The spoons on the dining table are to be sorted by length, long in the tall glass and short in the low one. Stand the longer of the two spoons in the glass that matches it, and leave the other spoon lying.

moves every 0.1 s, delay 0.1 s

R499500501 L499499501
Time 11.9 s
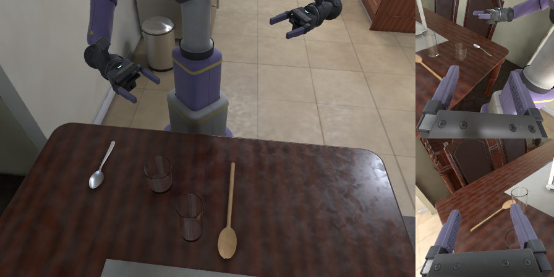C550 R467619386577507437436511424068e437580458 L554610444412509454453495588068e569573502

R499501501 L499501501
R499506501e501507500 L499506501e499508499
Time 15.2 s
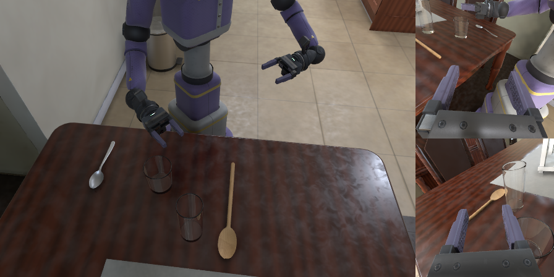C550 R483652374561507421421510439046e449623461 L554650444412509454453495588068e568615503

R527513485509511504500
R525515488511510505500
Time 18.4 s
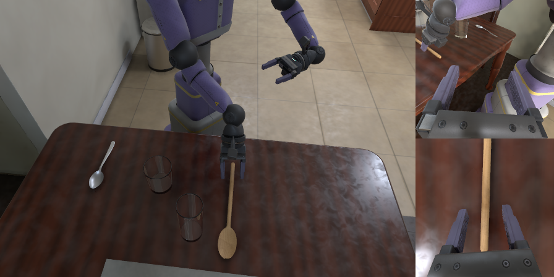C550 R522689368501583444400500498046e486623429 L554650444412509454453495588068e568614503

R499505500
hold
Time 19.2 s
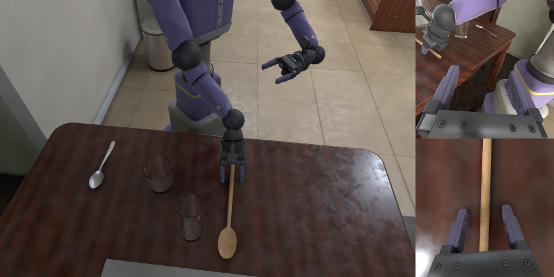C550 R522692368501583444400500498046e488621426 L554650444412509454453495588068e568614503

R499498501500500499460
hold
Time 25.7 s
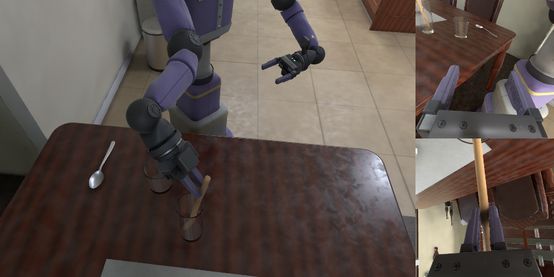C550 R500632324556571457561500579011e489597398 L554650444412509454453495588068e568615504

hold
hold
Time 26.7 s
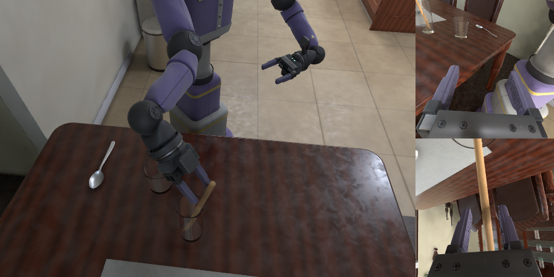C550 R500633324555572458561500579043e489597398 L554650444412509454453495588068e568615504

R487491511
R479486517
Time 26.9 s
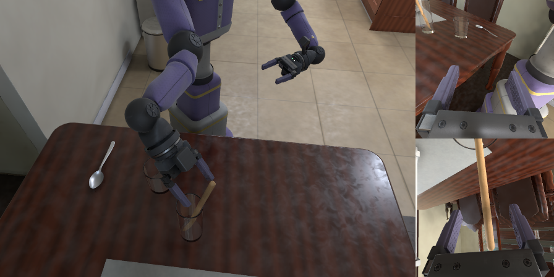C550 R498632325555572457561500579068e490598398 L554650444412509454453495588068e568615504

R472482522e504502503
R469479525
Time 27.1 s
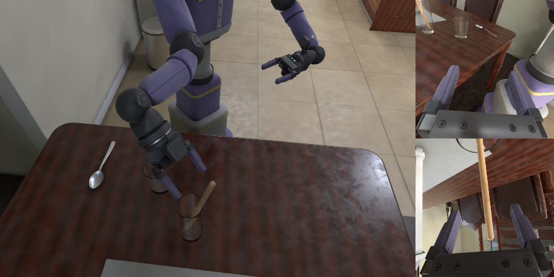C550 R493629329555572457561501579068e490599400 L554650444412509454453495588068e568615504

R470479525
R475484520
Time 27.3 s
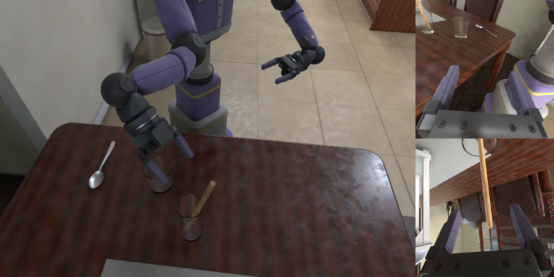C550 R487624334555572457561501579068e491600400 L554650444412509454453495588068e568615504

R482489514
R490493508
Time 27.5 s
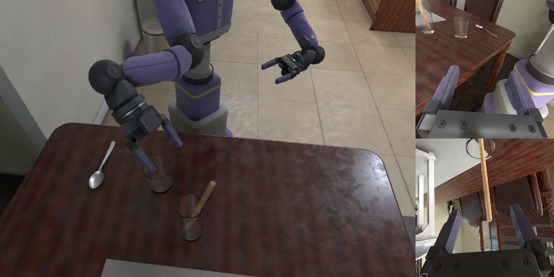C550 R482621338555572457561501579068e490600400 L554650444412509454453495588068e568615504

hold
hold
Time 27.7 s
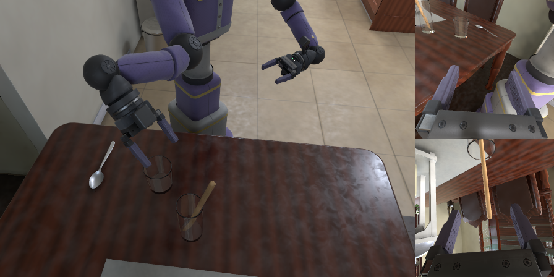C550 R480620339555572457561500579068e489600400 L554650444412509454453495588068e568615504

hold
hold
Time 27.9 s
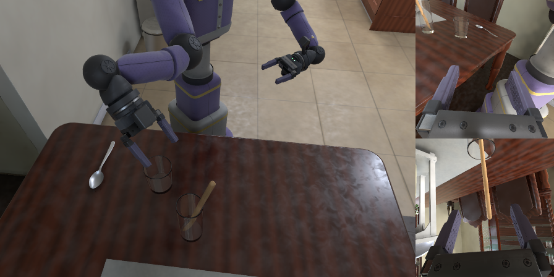C550 R480620339555572458561500579068e489600400 L554650444412509454453495588068e568615504

hold
L499499501
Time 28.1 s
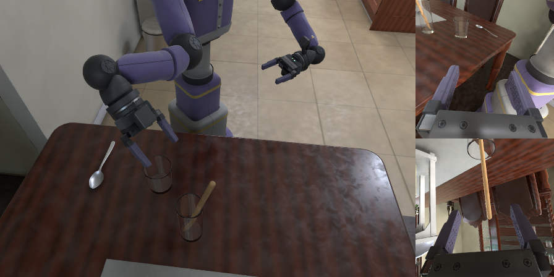C550 R480620339555572458561500579068e489600400 L554650444412509454453495588068e568615504

hold
hold
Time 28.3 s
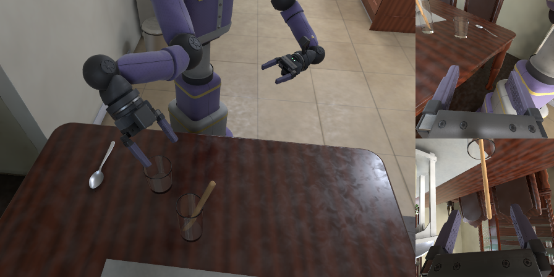C550 R480620339555572458561500579068e489600400 L554650444412509454453495588068e568615504

hold
hold
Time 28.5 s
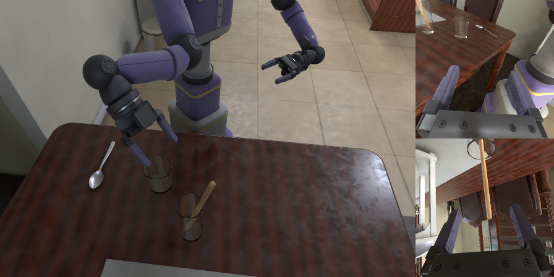C550 R480620339555572458561500579068e489600400 L554650444412509454453495588068e568615504

done
